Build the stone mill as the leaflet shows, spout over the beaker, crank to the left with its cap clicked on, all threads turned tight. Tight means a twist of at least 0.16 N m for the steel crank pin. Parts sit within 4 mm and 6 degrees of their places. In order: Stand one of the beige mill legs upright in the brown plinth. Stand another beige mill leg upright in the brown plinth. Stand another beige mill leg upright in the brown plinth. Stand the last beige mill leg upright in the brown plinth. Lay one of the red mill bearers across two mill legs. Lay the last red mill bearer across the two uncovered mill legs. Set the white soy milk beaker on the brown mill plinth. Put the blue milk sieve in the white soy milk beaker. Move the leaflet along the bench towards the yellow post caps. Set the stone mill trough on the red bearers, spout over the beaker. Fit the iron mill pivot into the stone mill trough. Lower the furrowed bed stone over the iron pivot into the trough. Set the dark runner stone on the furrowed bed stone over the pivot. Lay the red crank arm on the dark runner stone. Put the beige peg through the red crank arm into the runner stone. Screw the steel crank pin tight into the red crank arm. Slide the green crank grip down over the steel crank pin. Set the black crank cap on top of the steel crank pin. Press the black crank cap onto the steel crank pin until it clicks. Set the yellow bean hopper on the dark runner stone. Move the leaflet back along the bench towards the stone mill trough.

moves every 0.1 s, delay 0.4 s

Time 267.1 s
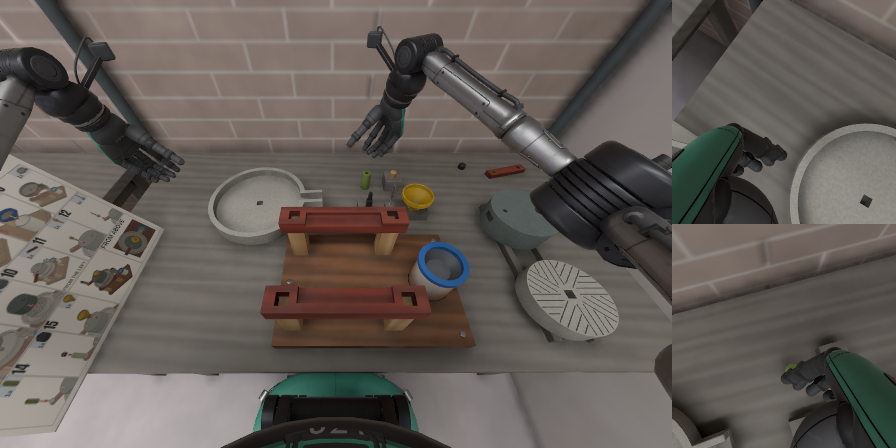C553 R512586374438576482552558562087t515495624i521597627m504598625r487599621l473595607e573548294 L407585355568573496566437459087t515505625i521404627m504401625r488401622l473402606e388561265 E500542

R476518488491518505500e490512499 L501522511492487495500
R478518487492518505500 L501517508494490496500
R481518485492518504500 L501508505497494498500
R484518485492516504500
R487516487493514504500
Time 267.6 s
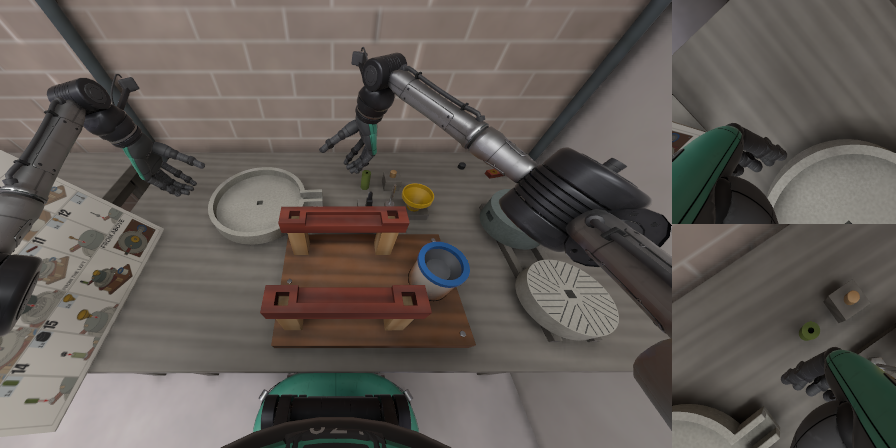C553 R500592372429570492562568538087t515495624i521596627m504598625r487599621l473595607e565551295 L409598362576565504565425486087t515505625i521404627m504401625r488401622l473402606e396563273 E500542

R490513490495511503500
R495507494
R498502497499502500500
hold
hold
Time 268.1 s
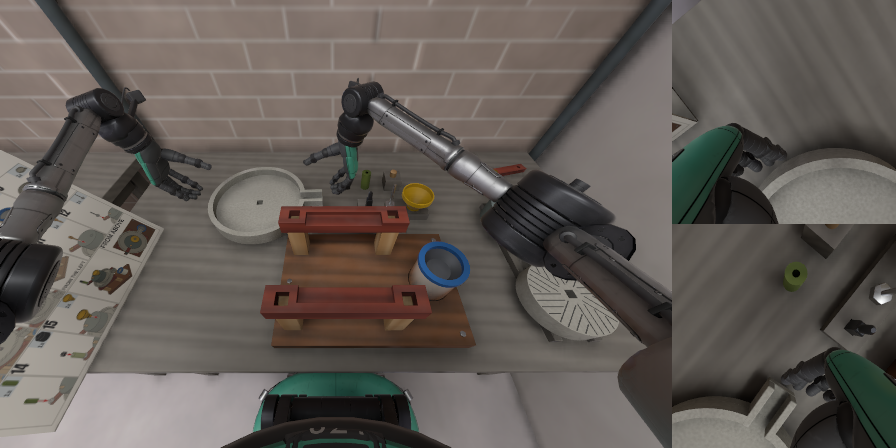C553 R489601365423563507563577506087t515495624i521596627m504598625r487599621l473595607e562558293 L409603365579561508561421499087t515505625i521404627m504401625r488401622l473402606e399563276 E500542

R501500500
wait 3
R500500500
hold
R500500500
hold
hold
Le497497499
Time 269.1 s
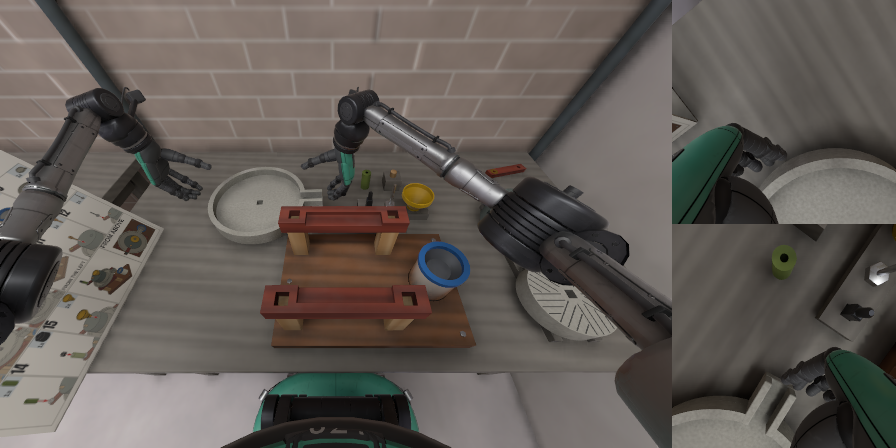C553 R487603363423563509563578500087t515495624i521596627m504598625r487599621l473595607e562559293 L409603365579561508562421499087t515505625i521404627m504401625r488401622l473402606e399563276 E500542

Le493492498
Le490488497
Le489486497
Le490485498
L500500500e491485498
Le492485499
Le493485499
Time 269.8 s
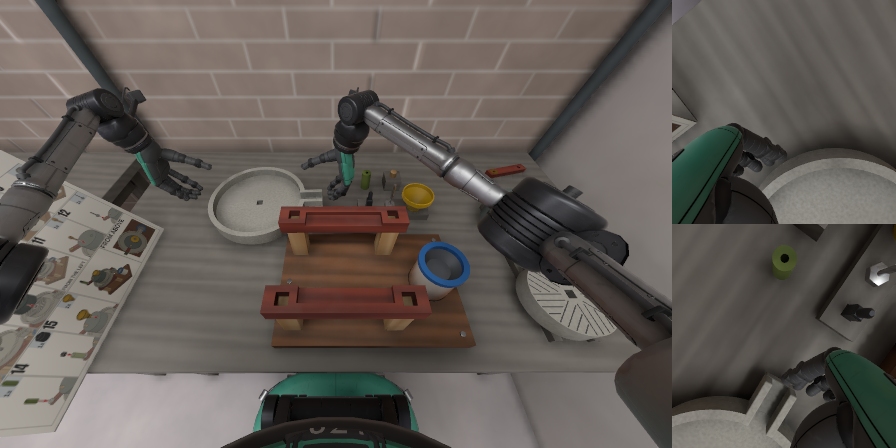C553 R487604364423563509563578500087t515495624i521596627m504598625r487599621l473595607e562559293 L409603365579561508562421499087t515505625i521404627m504401625r488401622l473402606e397560275 E500542

hold
hold
hold
R500511502500498500500 L502511496500498500500e496502495
R500522504500496501500 L503522494500496500500e494506491
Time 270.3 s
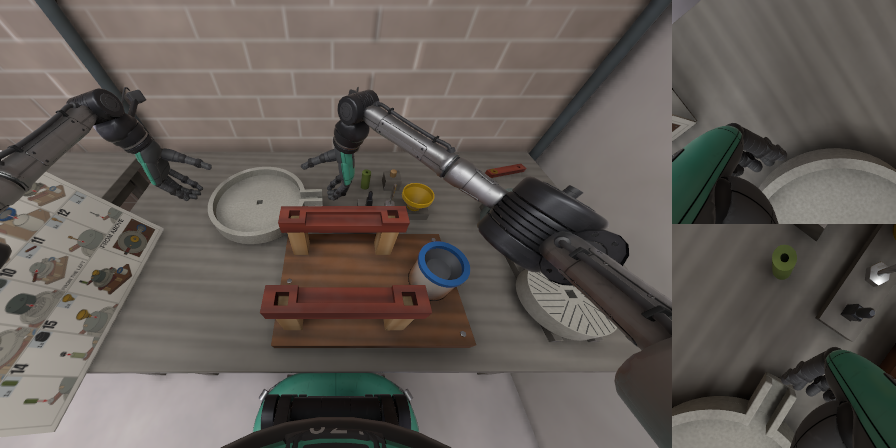C553 R487603364423563509563578500087t515495624i521596627m504598625r487599621l473595607e562559293 L409603365579561508562421499087t515505625i521404627m504401625r488401622l473402606e392553275 E500542

R500530505500496501500 L504530492500495499500e494510490
R498529505500496500500 L505529493500495499500
R495524504 L508524495
R492518501 L508518498
R494510500 L507510500
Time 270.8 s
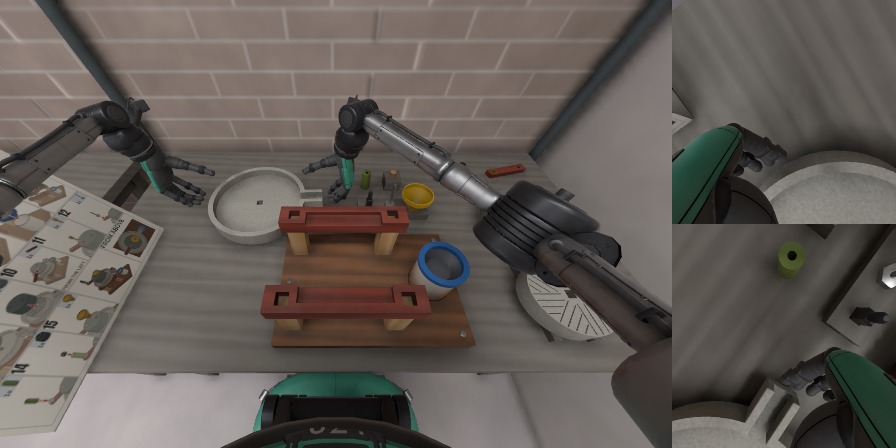C553 R487609365422562507562578502087t515495624i521596627m504598625r487599621l473595607e561560293 L410609364578561511561421501087t515505625i521404627m504401625r488401622l473402606e391553273 E500542

L503504500
Ri501505498 Li501494497
Ri501506497m499501500 Li501493497
Ri501507496m499502500 Li501492496
R497501500i501508495 L504502500i501492495m500498500
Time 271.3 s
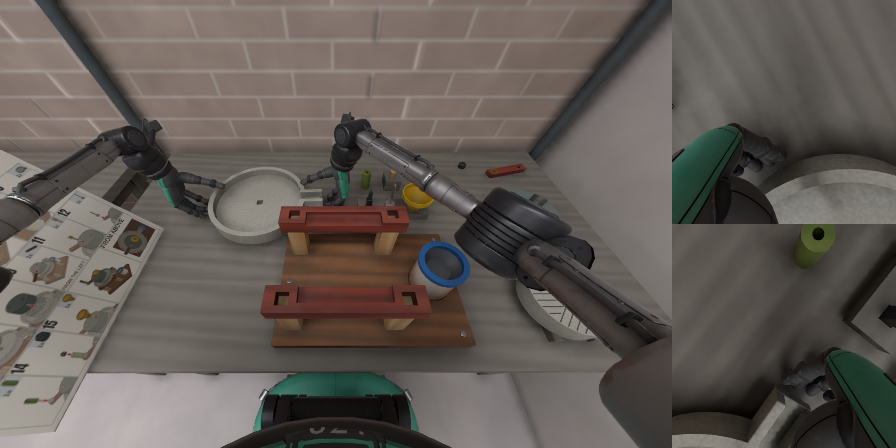C553 R485618366422562504562578504086t515495624i521596627m504598625r487599621l473595607e555563292 L413618362578561514561421503086t515505625i521404627m504403625r488401622l473402606e391557271 E500542

R492502500i501509494 L509503500i501490494
R487502500i501506496m500501500 L514503501i501493496m500499500
R485502500 L516503501
R484502499i500502500 L516503501i500497499
R481502499i500500501m501500500 L518504501i500499501
R482502499i500498502m501498501r500497501 L518504501i499501501m499503501
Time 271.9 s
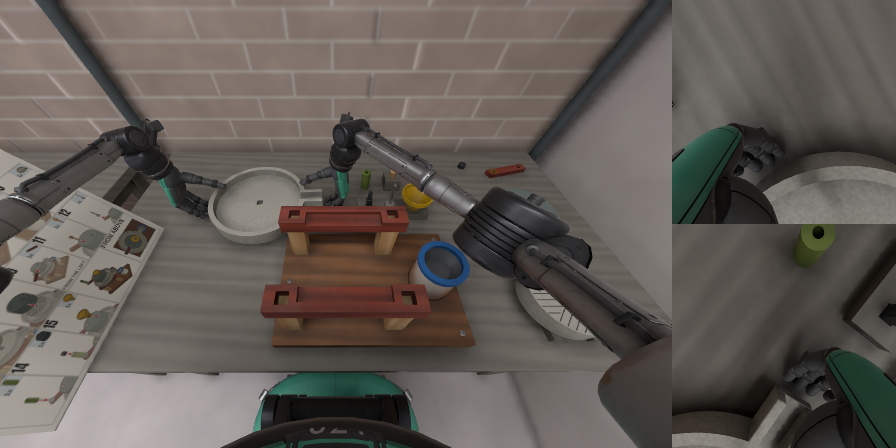C553 R484618366422563505563578504089t515495624i521600623m504598625r487599621l473595607e554562293 L414618363578561514561421503089t515505625i521400623m504402625r488401622l473402606e391557271 E500542

Ri500497503r500495502 Li499502503m499505502r500505501
Ri500495503m501494502r500492502 Li499505502m499507502
Ri500493504m501493502r501491502 Li499507503m499509502r499509502
Ri500492503m501492501r501490502 L513506501499500495500i499508503m499510502r500510502
Ri500491503m501491501r501489502 Li499508503m499510502r500510502
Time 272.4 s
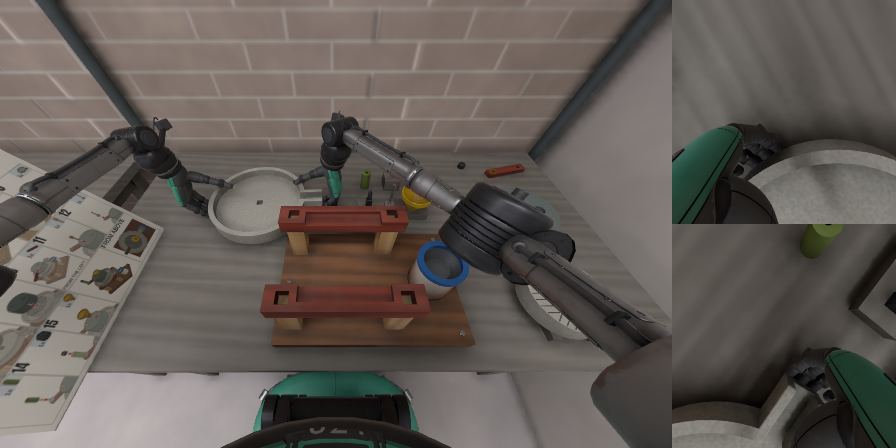C553 R480618366424565505565576504093t515495624i521604622m503603624r487604620l473596607e548561293 L417618363576563515563423504093t515504625i522396622m505397624r488397621l473402606e391557272 E500542

Ri500490503m501490501r501488502 Li499509503m499511502r500511502
R485504498i500490503r501487502 Li499509503m499511502r500511502
Ri501489503m502489501r501487502 L515505501i499510502m499512501r500512502
Rr501487502 Li499510502
R483501498i501489502m502489500r501486502 L516502502i499510502m499512501r500512501
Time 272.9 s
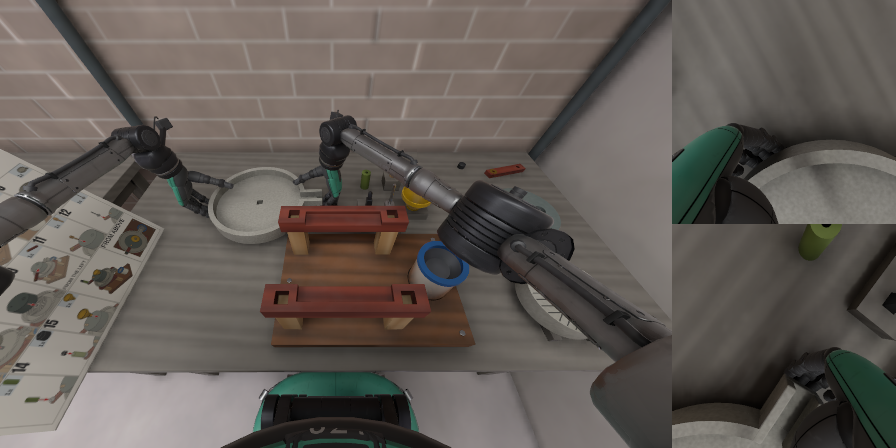C553 R480618367426567506567574504092t515496625i521603624m503602625r487604621l473596607e548560294 L417618363575564515565424504092t515504625i521397624m504398625r487397621l473402606e391557272 E500542

R482499498i501488502m501489500r501486501 L517500502i499511502
R482496498m501489500 L518498502m499512501r501512501
R482494497i501487502m501488500r501486501 L518496501i499512502m500513501r501513501
R482492497r500485501 L518494501i499513502m500513500
R483490497i501486502 L518492501m500514500r501514501
R483488496i500485503m501487500r500484501 L518490501i498515503m500515500r501515502
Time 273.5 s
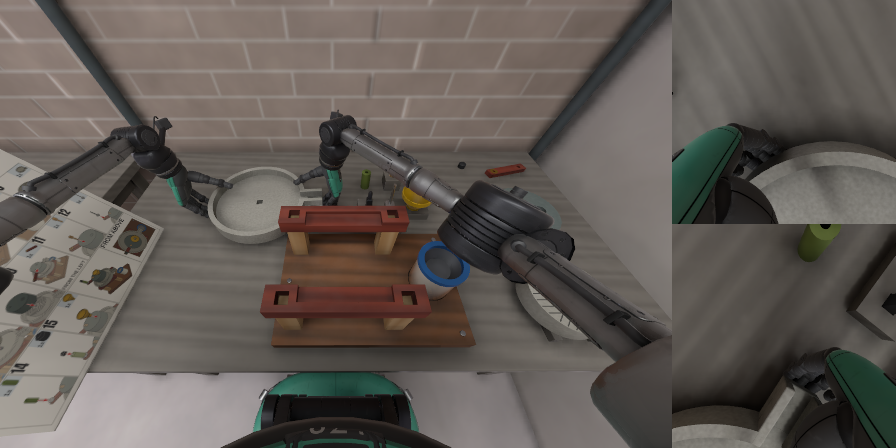C553 R481618366426567506567574503090t515495625i521601625m504600625r488601621l473596606e548560293 L417618362575565515565424504091t515505625i521399625m504399625r487399621l473402606e391557271 E500542

R484486496i500484503r500483502 L517488501i498517503r501516502
R484484495i500483503m500486500r500482502 L517486501i498518503m500516500r501517502
R484483495i499481503 L516485500i498520503m501517500r501518502
Ri499480503m500485500r500481502 L516485501i498522504
Ri498479503r500481502 L516485501i499523504m501517500r501518502
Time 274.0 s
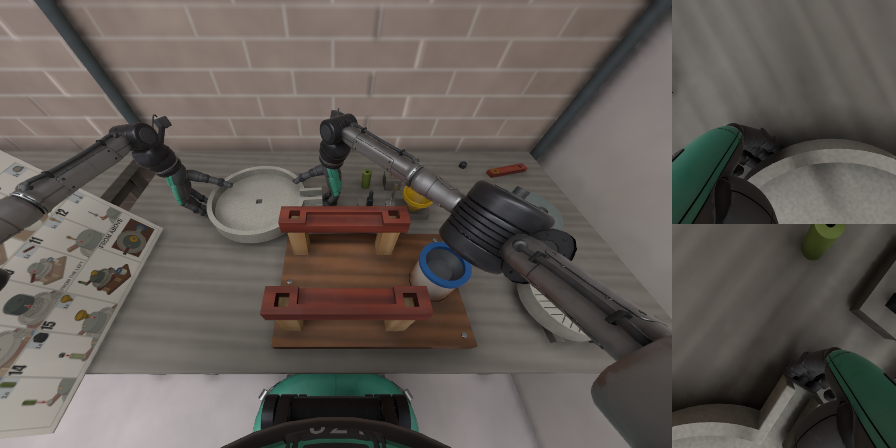C554 R480617365425566505566575503091t515495625i522603624m505601625r488602621l473596606e549560292 L418617361575564514564424505092t515505625i522396624m503398625r487398621l473402606e391556269 E500542

R485487494i498478503m499485500 Li499524504r501517501
Ri498477503 Li499526504
Li499527503r501514501
R487488495i499476503m500493500r500489501 Li499527503m501510500r501512501
R488481493i499476503m500494500r500490501 L514481502501502498500i499528503
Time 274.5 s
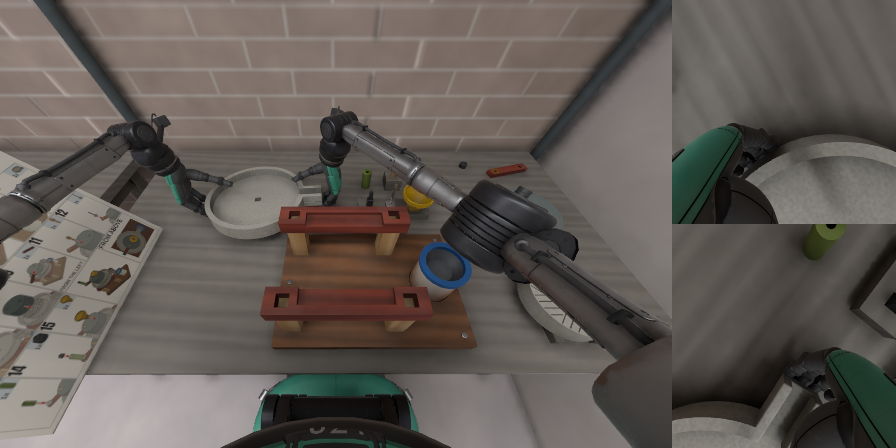C554 R480616365424565505565576503090t515495625i522603624m505598625r488598622l473597606e550560292 L419616361576563514563422505090t515505625i521395624m504403625r487402621l473402606e391556269 E500542

R488470491501502503500i499475503m500495500r500491501e505492503 L514470503502504498500i499527502m501508500r501509501
R489457489501504503500i498474503m500496500r501492501 L515455504502505498500i499528502m500507500r501508501
R491447487501504503500i499473503m500497500r501494501 L515445503502506498500i499529502m500506500r501507501
R493442486500503503500i499472503r501495501 L517440501502505498500i499530502m500505500r501506501
R494439488i499471503m500498500r501495501 L519439499502504498500i499530502m500504500r500505501e499481506
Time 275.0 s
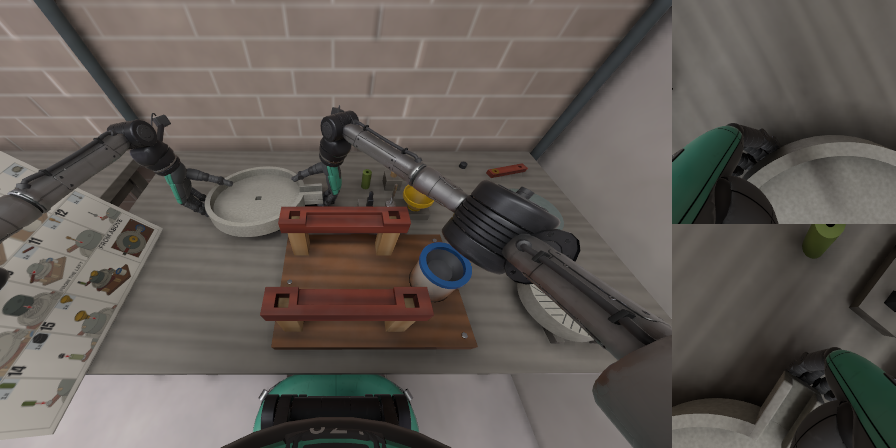C554 R480615365424565505565576503088t515495624i521602624m504593625r487594622l473597606e550560291 L419615361577563513563422505088t515505625i521398624m504406625r488406622l473402606e391556269 E500542

R497439489i498471503m500499500r501495500 L521438496i498531502m500503500r500505501
R499441489i498470503m500499500r500495500 L523439494m500503500r500504501
R503442487i498469503m500499500r500495500e510480504 L527440491i498532502m500503500
R507443485i498468503m500500501r500495501e513480503 L531442489i499533502m500502500r501504501
R513451482i498467503m500501500r501495501 L537449486i499534502
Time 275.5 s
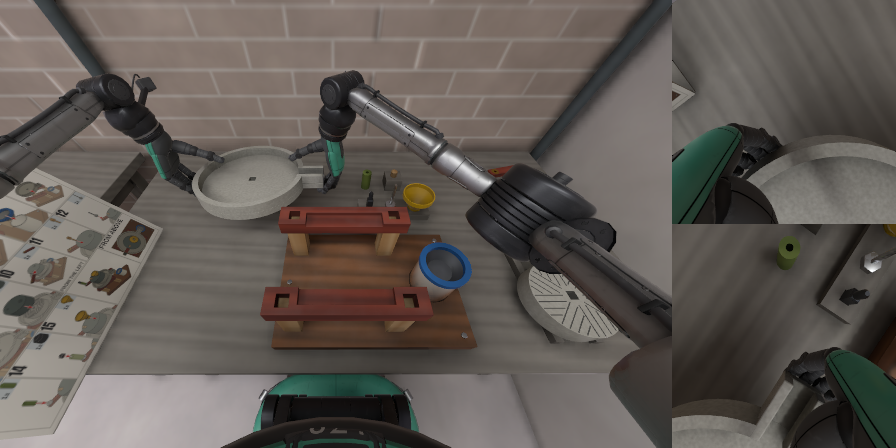C554 R482594362425565510565576498088t515495624i522602624m504595625r488596622l473597606e557555293 L421594362578562509563422501088t515505625i521398624m504406625r488405622l473402606e390550271 E500542

R519462479501498503500i498466502r501496501 L542459483m501501500
R520475479 L543472482r501505500
R517485481r501495500 L540482484r500505500
R507490485i498466502 L530488488m500501500
Rm500501500
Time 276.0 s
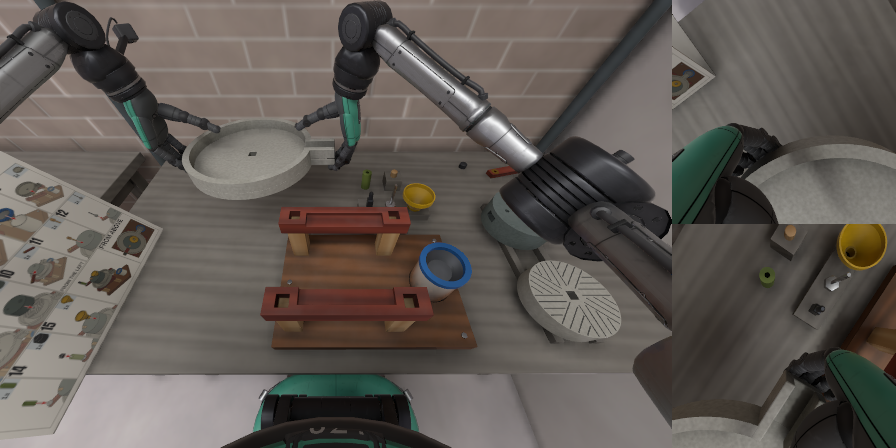C554 R489575359425565511565576498089t515495624i522603624m504597626r487598622l473597606e565548295 L428575358578563509563422501089t515505625i521398624m504404625r488402622l473402606e389544272 E500542

L512487496
Li499533503m500501501
hold
Lr501507500
Ri498466502 B499499500
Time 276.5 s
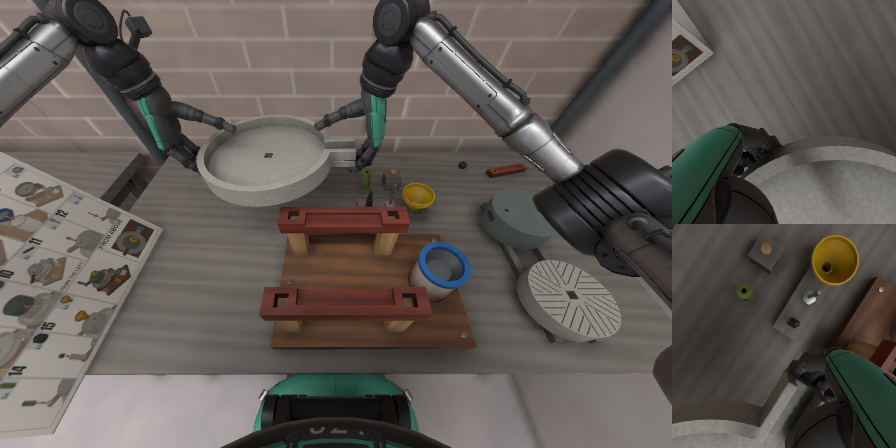C554 R499572353425565511565576498089t515495624i521602624m504597625r487599621l473597606e575550292 L439572353578562509563422501089t515505625i521398624m504403625r487401622l473402606e388544271 E500542

Li498536503r501508501 B493495500
Lm501503500 B484488500
Li498537503 B473480500
Lr501509501 B465474500
Li498538502 B457468500
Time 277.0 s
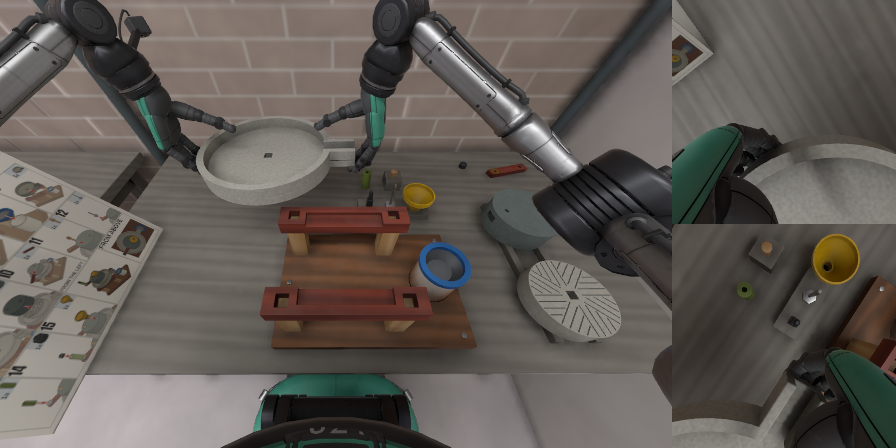C554 R499572353424565511565576498089t515495624i521602624m504598625r487598621l473597606e575550292 L439572353578562509562422501092t515505625i521395624m504401626r487400621l473402606e388544271 E500542

Rr501496501 Lm500503500 B452464500
Li499538502r501509501 B449462500
Li499538502r501509501 B448462500
B449463500
Lm500503499r501510501 B452464501
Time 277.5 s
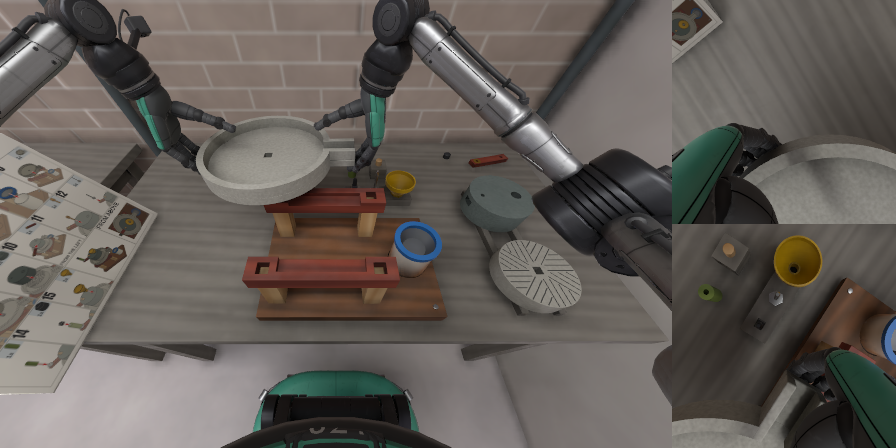C554 R499572353424565510565576498089t515495624i521602624m504598625r487598621l473597606e574550294 L439572353578562509562422501091t515505625i521396624m504401626r488400621l473402606e386544273 E500542

B457468500
Rr501495500 Li498537501 B464473500
R489490496 Lm500502500 B472480500
B482486500
Ri498465502 Lm500501501 B491493500
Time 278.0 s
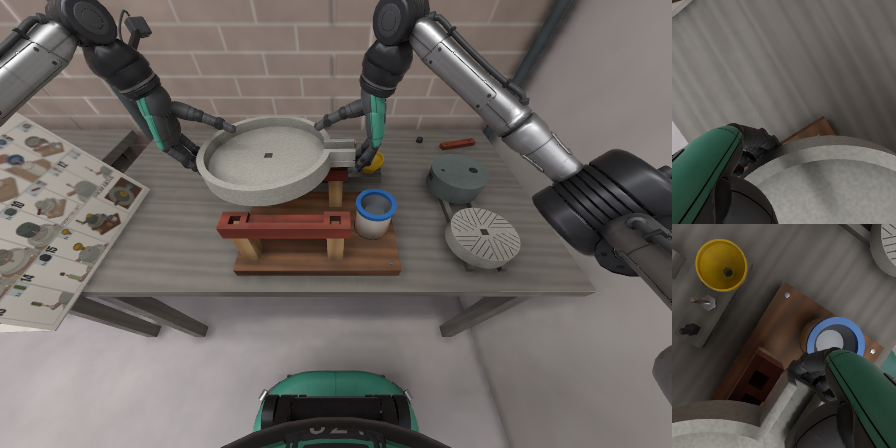C554 R499571353424565511565576498089t515495624i521602624m504598625r487599622l473597606e574550294 L439571353578562509562422501090t515505625i522397624m504402625r488401621l473402606e386544274 E500542

Lm500500501
Li499534502
Lr501508501
hold
Li498534502m501500500
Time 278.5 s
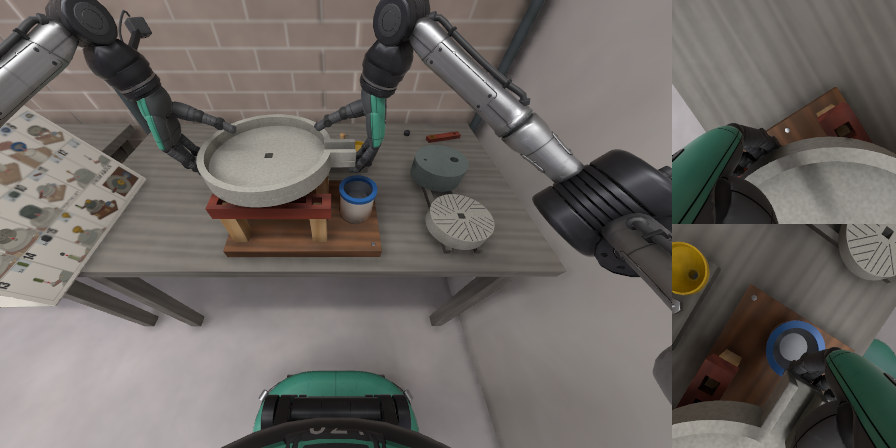C554 R499571353424565511565576498089t515495624i521602624m504598625r487599621l473597606e575550293 L439571353578562509563422501088t515505625i521399624m504403625r487402621l473402606e388544272 E500542

Rr501495501
hold
hold
hold
hold
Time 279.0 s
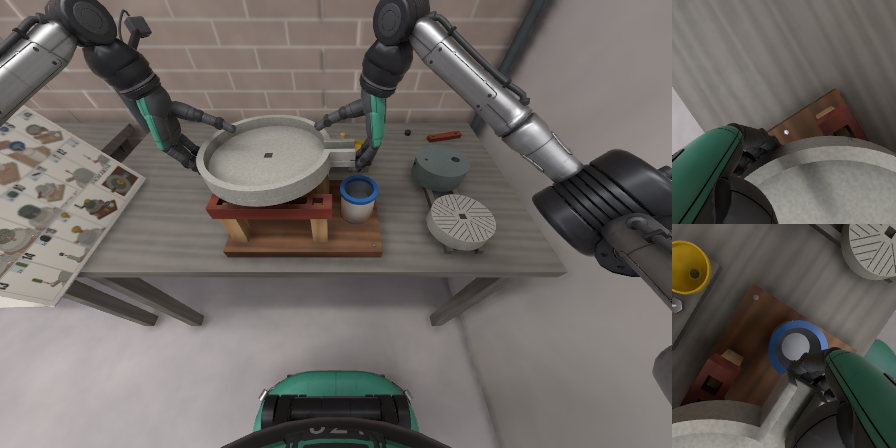C554 R499572353424565511565576498089t515495624i521602624m504598625r487599621l473597606e575550292 L439572353578562509562422501090t515505625i521398624m504402626r488401621l473402606e388544271 E500542

R490489494 L512487497m500500499
R493493495 L514491498
R496498496501499502500 L516495500
R496497496i498465501 L515495500501503498500i499534502m499501500
L513490499
hold
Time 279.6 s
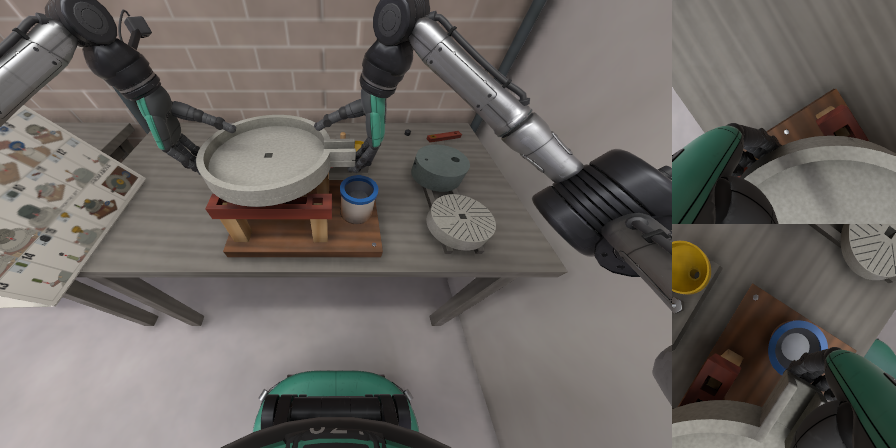C554 R499572353424565511565576498089t515495624i521602624m504598625r487599621l473597606e575550292 L439572353578562509562422501090t515505625i521398624m504402625r487401621l473402606e388544271 E500542

Lm500501501
hold
Ri499467502 Lr501510501
Ri499468502
R491490495 L511488497
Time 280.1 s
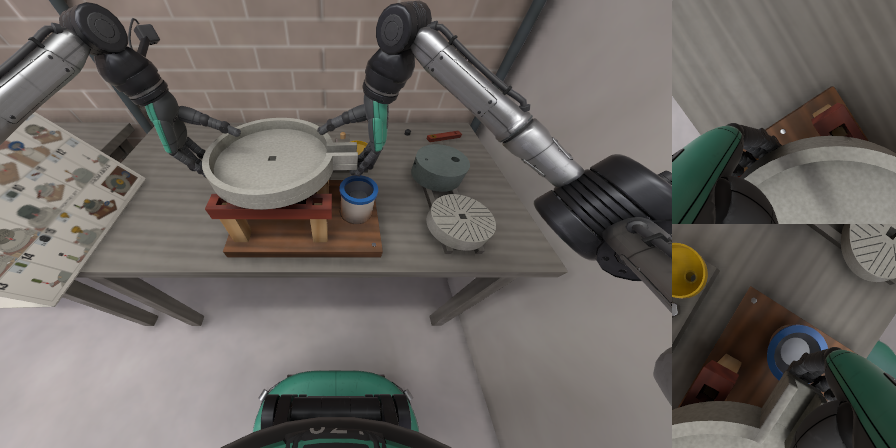C554 R501574353425565511565576497088t515495624i521600624m504598625r487598622l473597606e576551291 L440574354578562508562422501090t515505625i521398624m504401625r487401622l473402606e389545271 E500542

R491492495502498503500r501496501 L511489497502501499500i499533503
R492494494 L511490496502501500500
R492495494502498504500 L512490496
R492495495r501496500 L511491497502502500500
R492495495i499467502 L511492497
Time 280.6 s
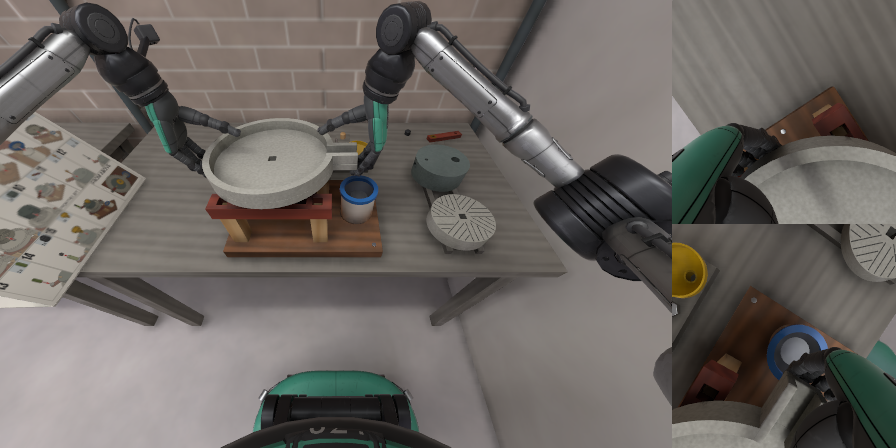C554 R501574354425565511565576497089t515495624i521601624m504598625r488598622l473597606e576551291 L440574354578562508562422501090t515505625i521398624m504401625r487401622l473402606e389545272 E500542

R492494495 L510492497i499534502
R492495495 L510492496i499535502
R492495495 L510491497
R492495495 L510492497
R491494495 L510493497
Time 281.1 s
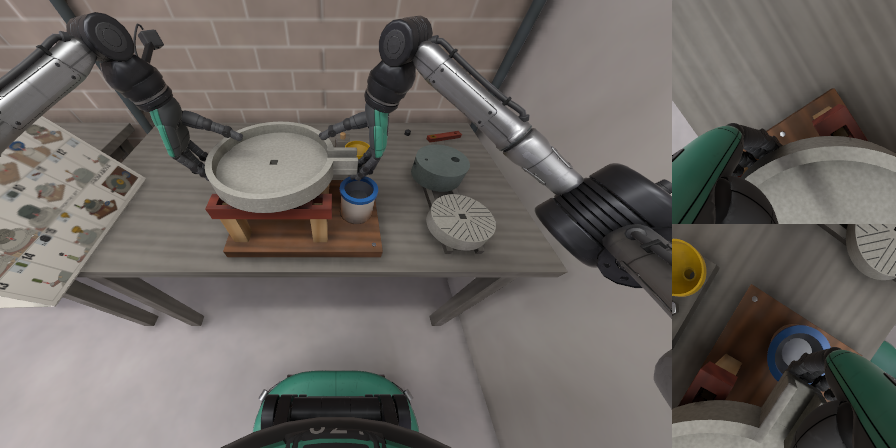C554 R501577353423563511563577498089t515495624i521601624m504598625r488599622l473597606e578553290 L440577354577563509563423500090t515505625i521398624m504401626r487401622l473402606e389546271 E500542

R491494495 L510493497m500501499r501509501
R491495495 L510493497i498535501
R491495495 L510492497
R492496495i498468502r500496500 L510493497
R491497495 L511495498m500499500
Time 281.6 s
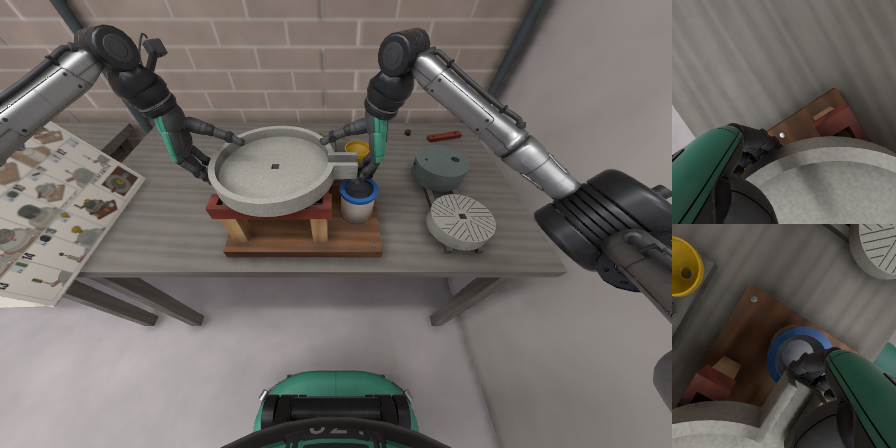C554 R501580353423563511563577498089t515495624i522601625m504598625r488599622l473597606e578555289 L440579354577563509563422500090t515505625i522398624m504402626r487401622l473402606e388547271 E500542

R491497495r499499500 L511495498r501506500
Ri498473501r499502500 Li499530501
R490496496501499503500r500503500 Li499528502r501502500
R490495496i498476501r500503500 Lr500501500
Ri498477501r500502500 Li498526502r500499500
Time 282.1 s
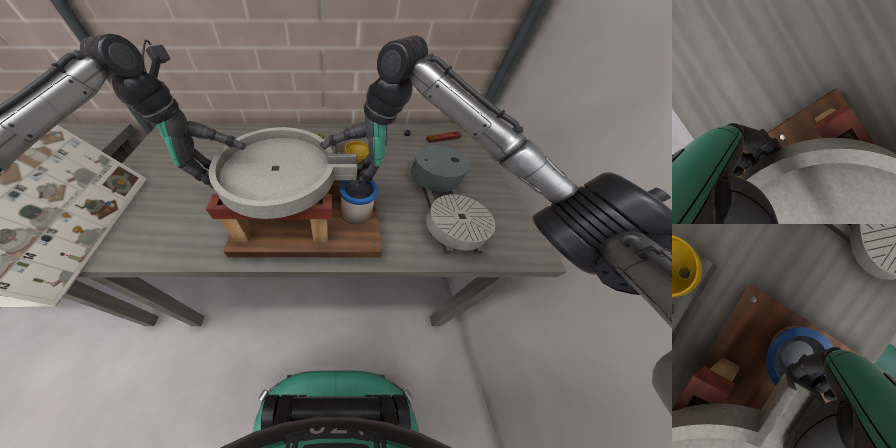C554 R501582354423563511563577499087t515495624i521596626m504598625r488595622l473597606e578556289 L440581354577563509564423500087t515505625i521403625m504403625r488405622l473402606e388548271 E500542

R491495496i498478501 Lr500499500
R495495497i499479501 L507493499501501498500r500498500
R499495497501498502500i499480501 L502494499r500498500
R503495498i499481501 L498495500i499527501
R506494499i499484501 L495495500501501498500i500524501r499497500
R509493500500499501500i500487501 L492494500i500519500
R512493500i501491500 L488493500i500515500
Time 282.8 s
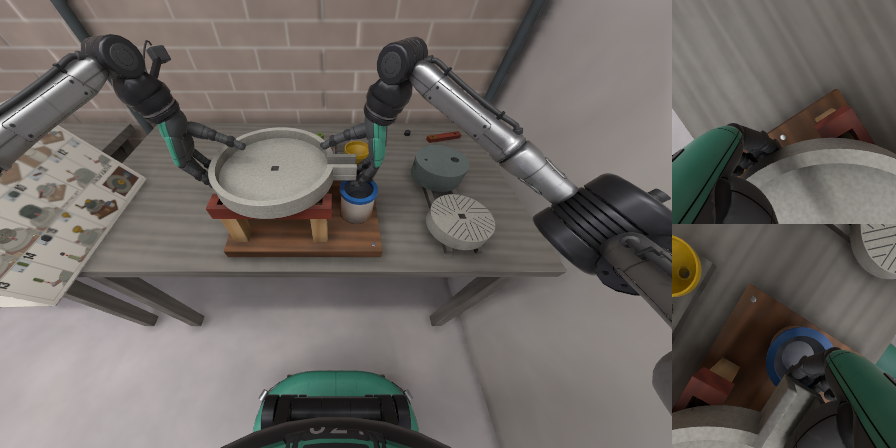C554 R502583354423563511563577499085t515495624i520594626m504598625r487599622l473597606e579556289 L440581354577564509564423500087t515505625i520403626m504402625r488405622l473402606e388548271 E500542

R514493500500499500500i501494500 L486493500501500499500i500510500
R514494500i501496500 L487494500i501507500
R509489500500499499500i501500500 L491489500i501503500
R505483500i501509499 L495483500i501496500
R502473500i501513499 L498474500i501485499
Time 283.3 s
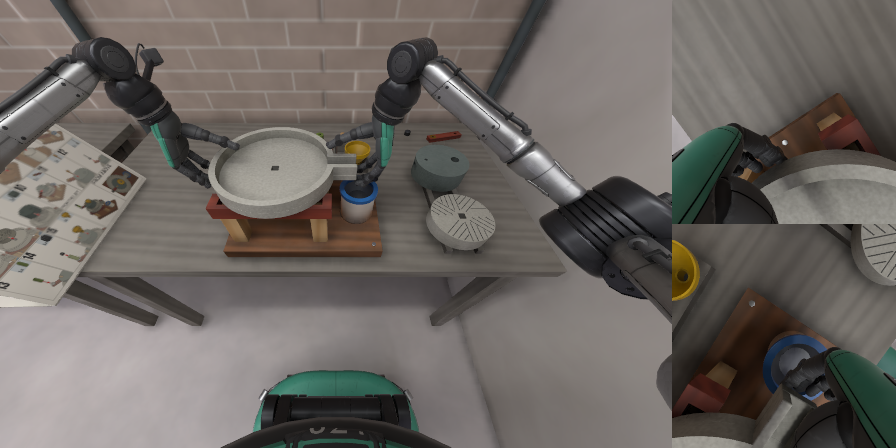C554 R504583354422562509562578499082t515495624i519587627m504598625r487599622l473597606e581556288 L437582355578562508562421500082t515505625i520414627m504402625r487401622l473402606e387548270 E500542

R501468500i500512498 L499468500i500484498
R500468499i500507499e498483506 L500468499i500487498
R500473499 L500473499
R500483499 L500484500
L500493500
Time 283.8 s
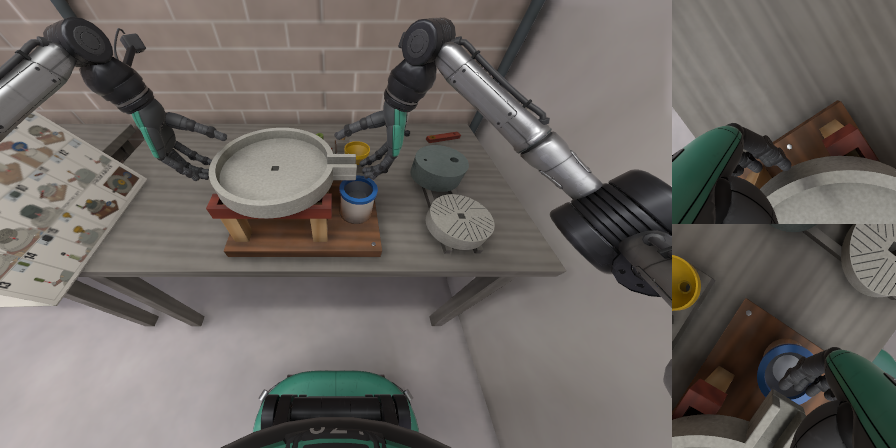C553 R509577355422562509563578500083t515495625i521589627m504598625r487599622l473597606e582553289 L432577356579561509561421499080t515505625i521418628m504402625r487401622l473402606e387546271 E500542

hold
hold
hold
hold
hold
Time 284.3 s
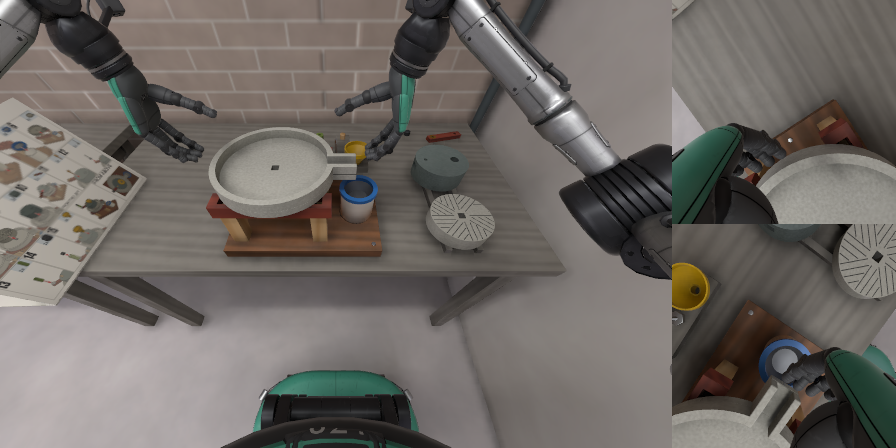C553 R509565355423563509563578500088t515495624i521598626m504598625r487599622l473597606e581548291 L432565356579561509561421499088t515505625i521402626m504402625r487401622l473402606e388542273 E500542

R500499500 L500498499
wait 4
Rt500499500i499501500m500494500r500499500
Rt500497500i497504500m500473493r500482498l500494502
R500499499t500494499i495506499m501452472r501453482l503465502
Rt500494498i495506498m502454455r502445458l507444481
Rm502473461r502463451l506451456
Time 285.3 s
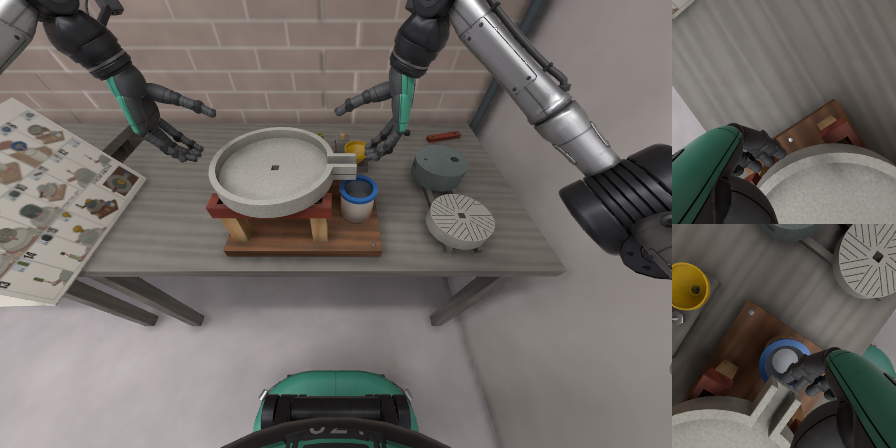C554 R509565355423563509563578500088t515495624i521598626m504598625r487599622l473597606e581548291 L432564355579561509561421499088t515505625i521402626m504402625r487401622l473402606e388542273 E500542

R500499500r502486465l503477452
Rm500498493r501498486l500497471
Rt500499500m500500495
Rr500500496l500500497
hold
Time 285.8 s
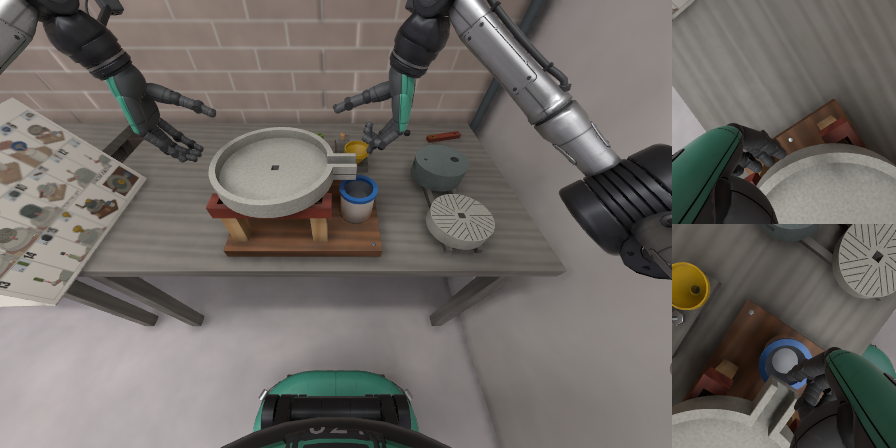C554 R509565355423563509563578500070t515489623i516604624m506545584r489542584l479541590e581548291 L432564355579561509561421499088t515505625i521402626m504402625r487401622l473402606e388542273 E500542

hold
hold
hold
hold
hold
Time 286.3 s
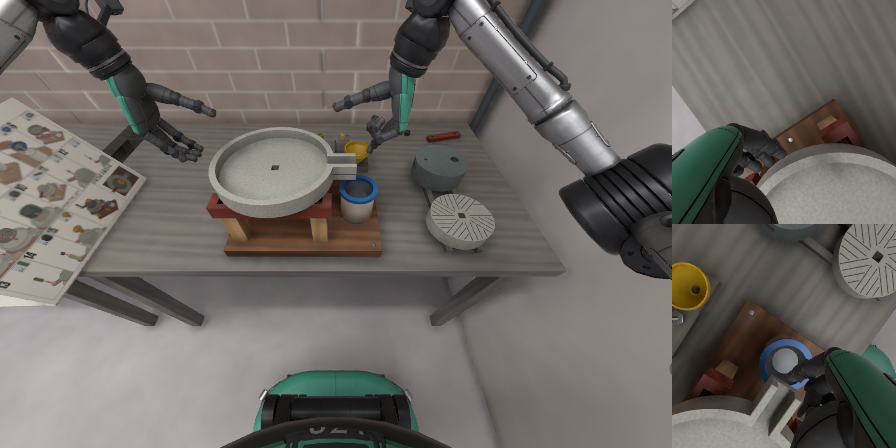C554 R509564355423563509563578500071t515487623i515604624m506544575r490540567l478539560e581548291 L432564355579561509561421499088t515505625i521402626m504402625r487401622l473402606e388542273 E500542

R499489500t500505501i500499500 L502495497501506499500e499495500
R499478500t500512502i500493501 L504490495502512498500
R499473500t500517502i500488501 L504487493504515497500
R500479499t500514501i500491500e499485502 L504488492504516497500
R499487499t500511500e502487501 L503490491505516497500
R500495500t500510500i500494499e503491500 L503490492505515497500
Rt500511500i500490500e502497500 L503492492504514497500
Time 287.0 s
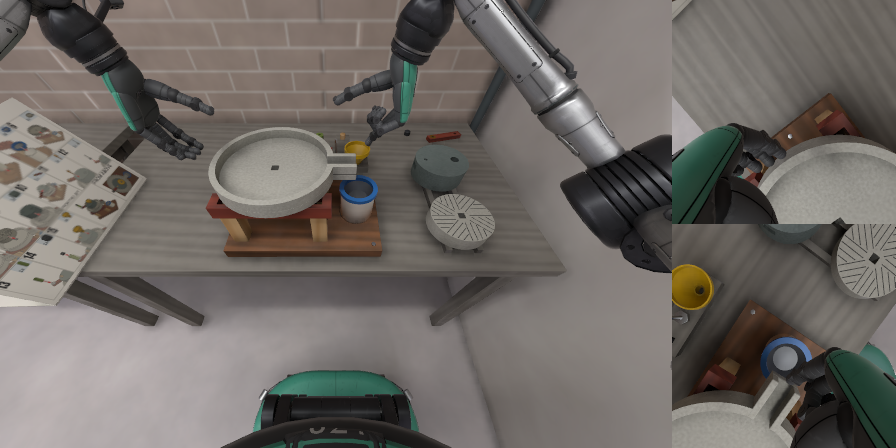C554 R509559355423563509563578500060t515495624i515597626m506544575r490540567l478539560e580546292 L433562354580560502559420492088t515505625i521402626m504402625r487401622l473402606e388541273 E500542

Rt500510500i500490500 L502491493504513497500
R500500500t500509500i500489500 L502493493504512498500
Rt500508500i500489500 L501494494504510498500
Rt500503499i500494499m500500499r500500499
Rt502518496i502481496m500500497r500500497l501501498
